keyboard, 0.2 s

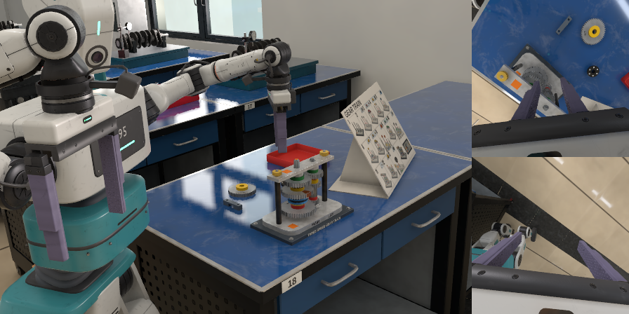R -220 333 675, 0 100 0, -34 0 -94, 128. L 97 517 1494, 1 100 0, -7 0 100, 46. Base. Camera 731, -2 34 94, 100 6 0

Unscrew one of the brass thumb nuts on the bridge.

L> a8 r8 s44 e11
